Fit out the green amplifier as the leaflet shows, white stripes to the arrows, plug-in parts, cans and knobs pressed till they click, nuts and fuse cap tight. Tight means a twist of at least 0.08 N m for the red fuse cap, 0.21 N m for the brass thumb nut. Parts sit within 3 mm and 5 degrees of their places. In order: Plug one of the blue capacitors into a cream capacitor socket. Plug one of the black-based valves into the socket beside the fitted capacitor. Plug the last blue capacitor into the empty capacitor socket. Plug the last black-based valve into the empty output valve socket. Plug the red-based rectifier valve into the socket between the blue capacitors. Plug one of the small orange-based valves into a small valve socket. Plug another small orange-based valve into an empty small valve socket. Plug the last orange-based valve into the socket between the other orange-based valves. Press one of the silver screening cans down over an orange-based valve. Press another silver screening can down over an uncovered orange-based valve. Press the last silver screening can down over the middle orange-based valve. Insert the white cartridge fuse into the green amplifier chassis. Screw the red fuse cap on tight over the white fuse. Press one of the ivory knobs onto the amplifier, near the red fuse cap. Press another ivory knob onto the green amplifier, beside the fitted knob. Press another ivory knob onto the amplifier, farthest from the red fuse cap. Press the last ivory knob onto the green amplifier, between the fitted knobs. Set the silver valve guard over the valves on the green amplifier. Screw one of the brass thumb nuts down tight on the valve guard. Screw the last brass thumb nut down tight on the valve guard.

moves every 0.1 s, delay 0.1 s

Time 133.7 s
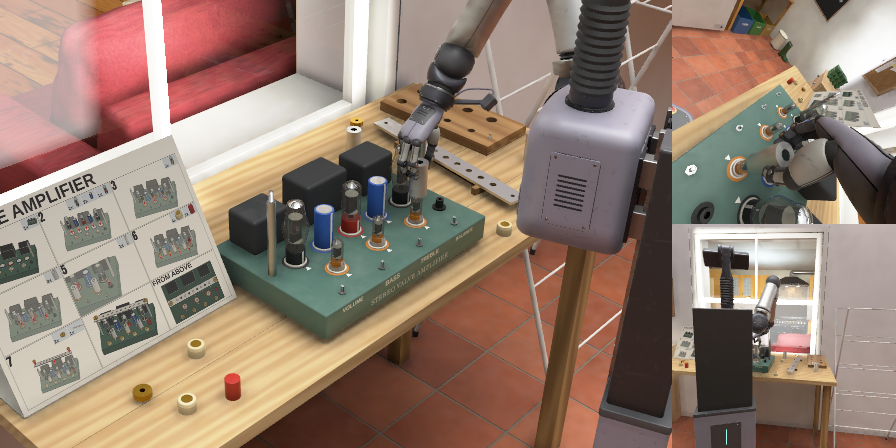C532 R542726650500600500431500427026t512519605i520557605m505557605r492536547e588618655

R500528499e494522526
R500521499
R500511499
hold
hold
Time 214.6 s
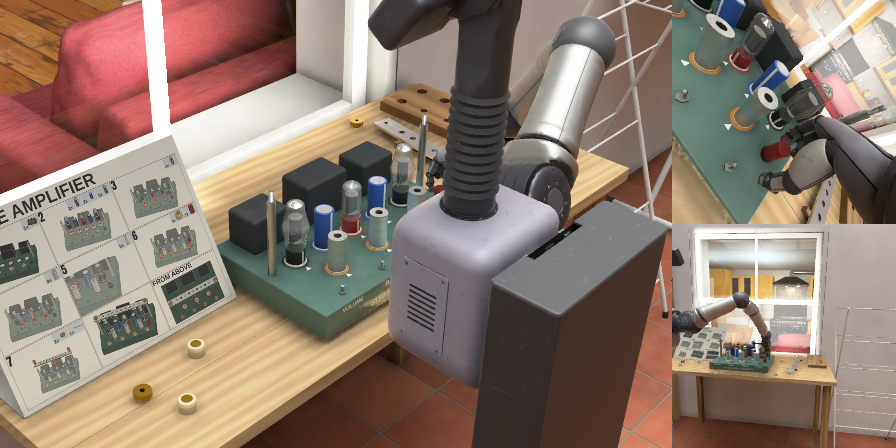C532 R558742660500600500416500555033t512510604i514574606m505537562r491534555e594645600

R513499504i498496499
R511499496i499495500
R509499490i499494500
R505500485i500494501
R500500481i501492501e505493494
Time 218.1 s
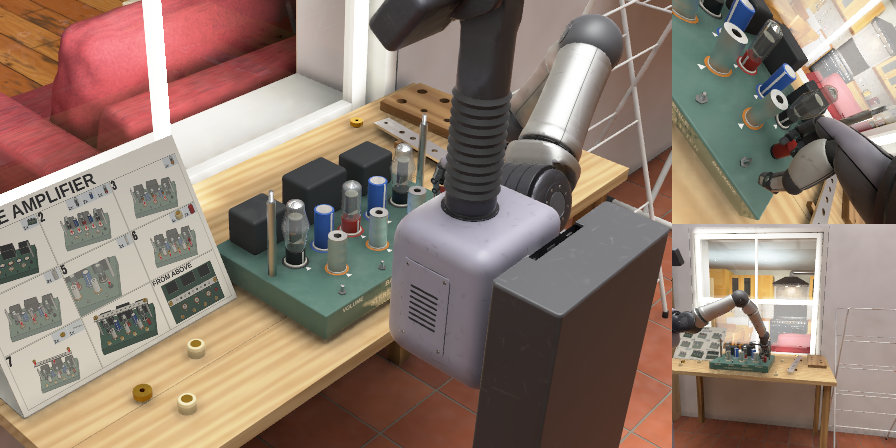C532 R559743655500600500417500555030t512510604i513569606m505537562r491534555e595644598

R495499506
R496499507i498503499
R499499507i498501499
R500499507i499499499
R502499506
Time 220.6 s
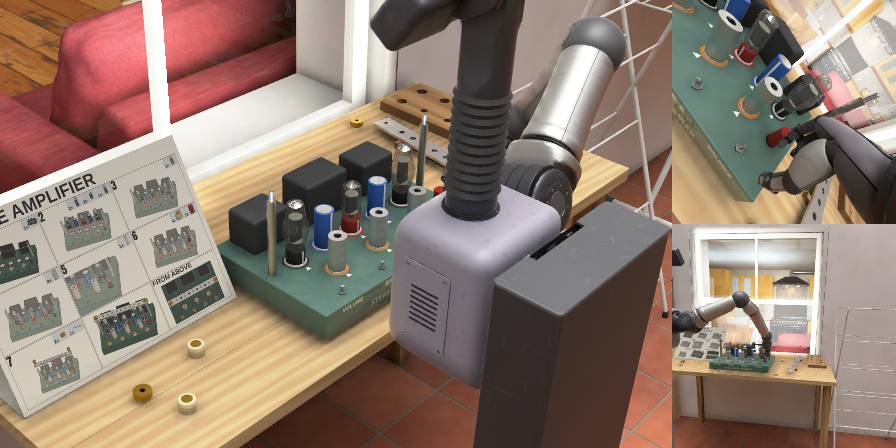C532 R563743657500600500417500556027t512510604i514561605m505537562r491534555e596644598

R492500494i500508500
R491500494i500510501
R490500496i499511501
R490500499i499511500
R490500501i499510500
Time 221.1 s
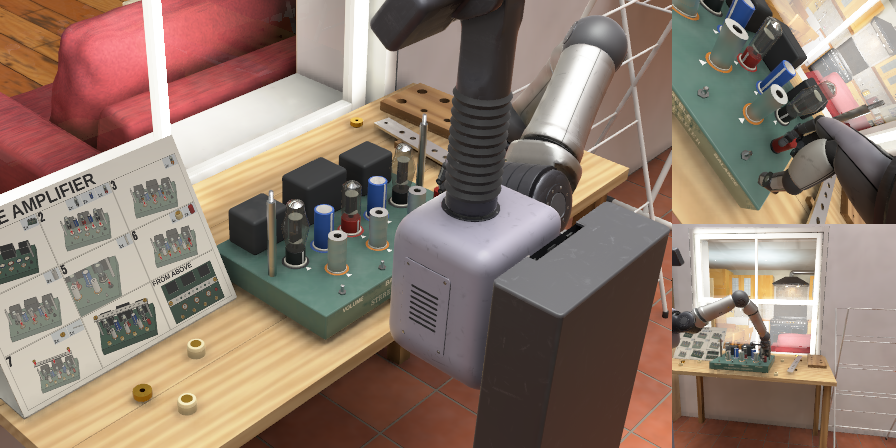C532 R561743655500600500417500555028t512510604i514565605m505537562r491534555e596644598

R490500502i498510500
R491499503i498510500
R493499504i498508499
R494499506i498504499
R496499505
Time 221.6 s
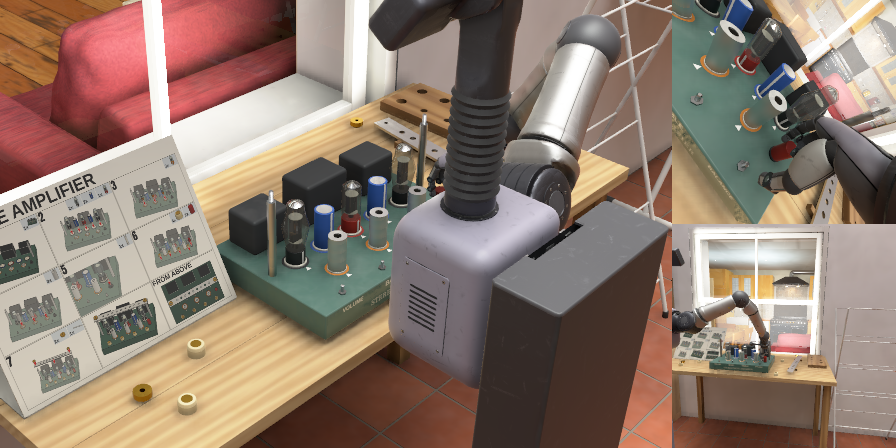C532 R558743657500600500417500555033t512510604i513575605m505537562r491534555e595644599

Ri499497500
R498499501i501494500
Ri501494500
Ri501494500
hold
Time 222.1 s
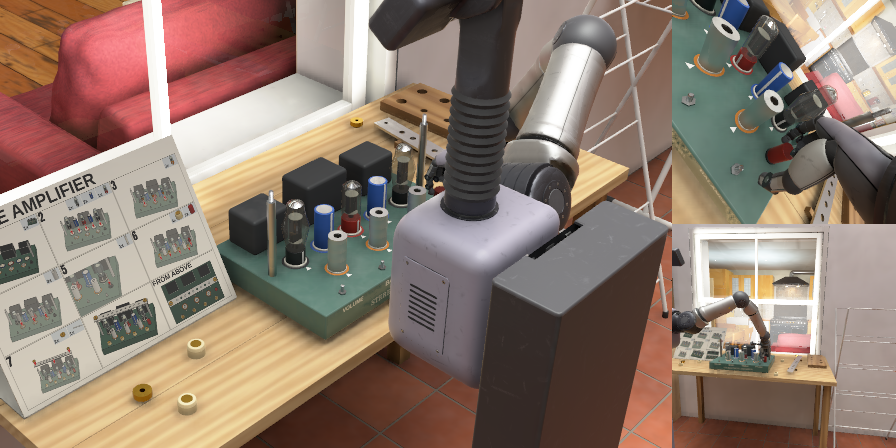C532 R557743658500600500417500556032t512510604i512571605m505537562r491534555e593645600

Ri500495501
R497500498i500495501
R493500498i500495500
R491502505i500495500
R491504516e485509511
R493504519i500501500
R496503513i500503500
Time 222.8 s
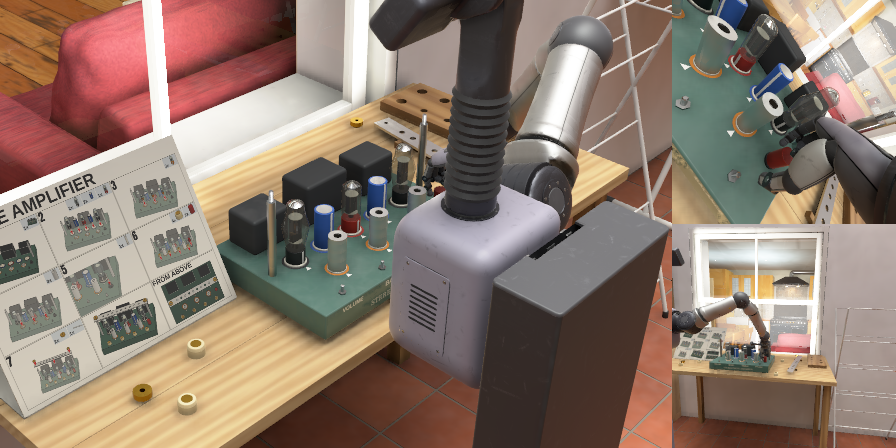C532 R555744660500600500417500556029t512510604i513566606m505537562r491534555e592646601

hold
hold
hold
Rt500505500i500495500
R499499500
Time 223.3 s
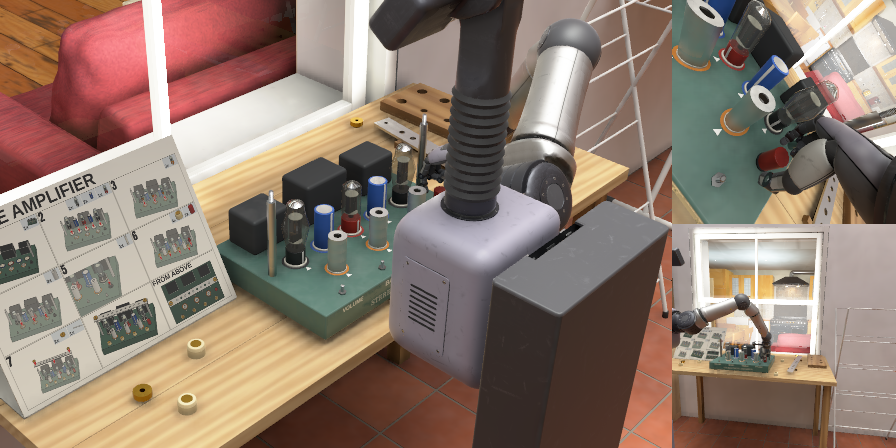C532 R554745663500600500417500556030t512510604i513568606m505537562r491534555e589647603

Rt500505500i500495500
Rt500504500i500494500
Rt500504500i500494500
Rt500504500i500494500
Rt500504500i500494500
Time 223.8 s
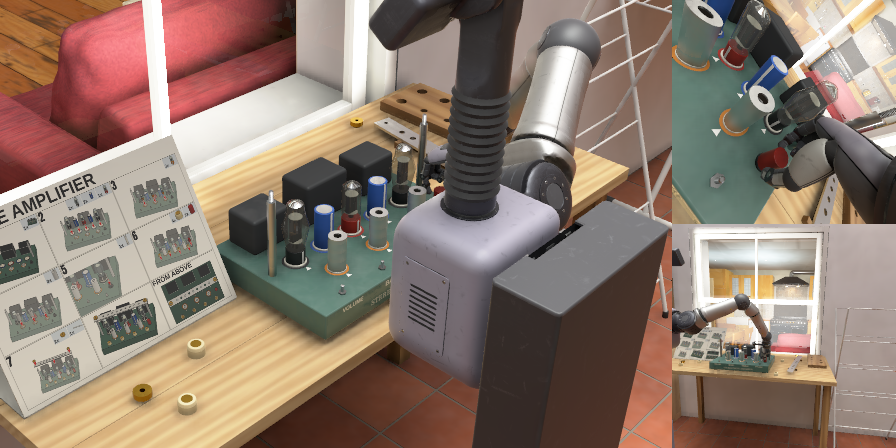C532 R554745663500600500417500556018t512517604i513559606m505537562r491534555e589647603

Rt500504500i500494500
Rt500504500i500493500
Rt500502500i500498500
Rt501507498i502491497r500500499
Rt501517495i503482493m500500498r500500498
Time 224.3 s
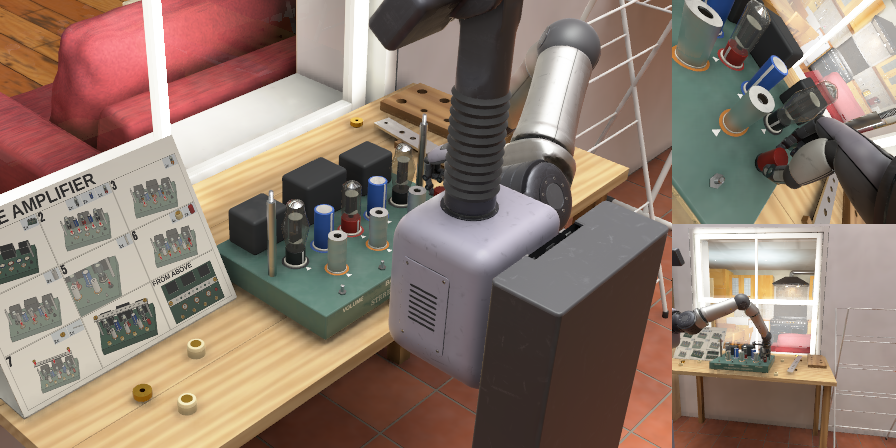C532 R554745663500600500417500556011t513521604i513553606m505537562r491534555e589647603

Rt503525491i505474488m500500497r500500497
Rt502525491
Rt502525491m500500497r500500498
Rt501520494i504479492r500500498
Rt501514496i503485495m500500497r500500498
Rt501517495i503482494r500500498
Rt502518495i503482493m500500497r500500498
Rt501512497i501487496r500501498
Rt501513497i501486495m500500498r500501498
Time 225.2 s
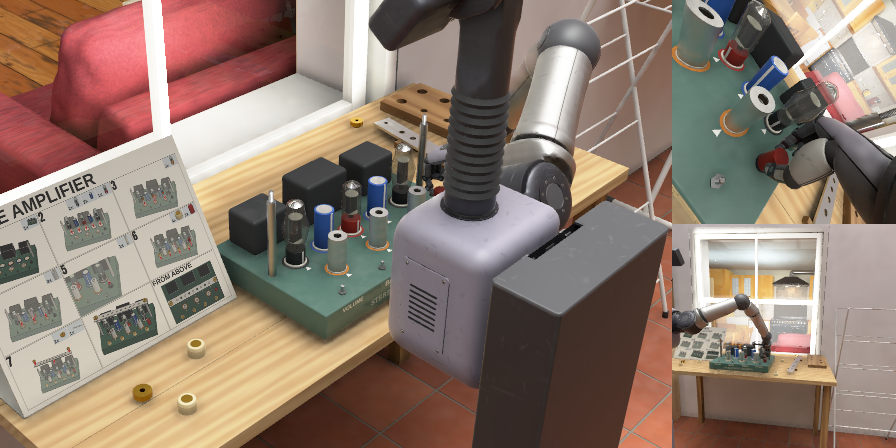C532 R554745663500600500417500556010t513522604i514552606m506537555r491534549e589647603

Rt501512497i501487496m500501498
Rt501515496i502485495r500501499
Rt502516495i503484494r500501499
Rt502515496i502485495
Rt502517495i502482493r500501499
Rt501514496i501485494
Rt501517495i502482493
R501499500t502520494i503480492
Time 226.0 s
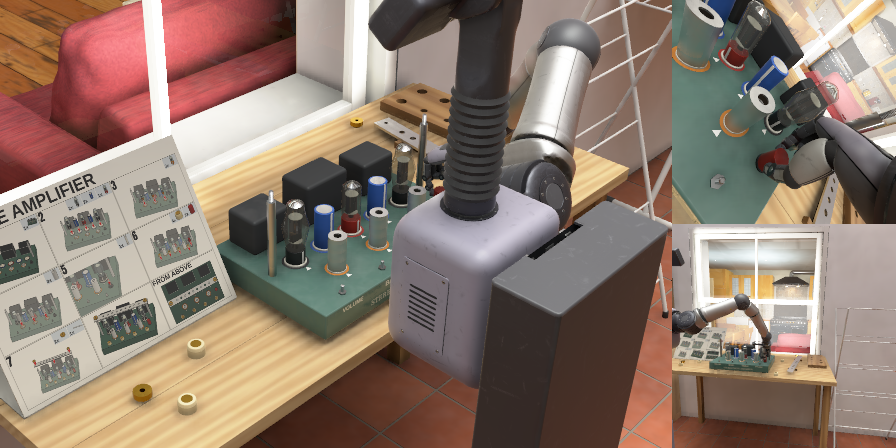C532 R554745663500600500417500555010t513522604i513552605m506538553r491536547e589647603

Rt503522493i504478491
Rt503525491i505476489
R501499500500506500500
R501499500500513500500
R501499500500520500500
R501499500500523500500
R501499500500525500500
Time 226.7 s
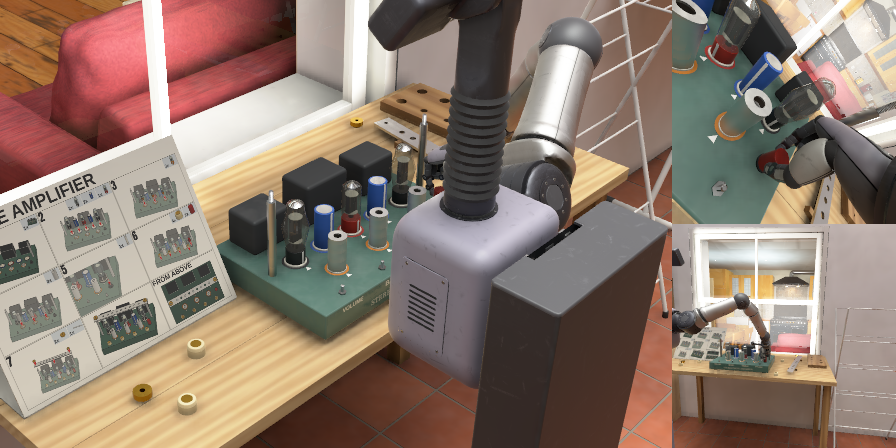C532 R554745663500600500425500567010t512523604i513552605m506538553r491536547e589647602

R501499500500525500500
R501499500501526499500
R502499500501526499500
R502499499500526499500
R502499499500525500500t507525491e507503499
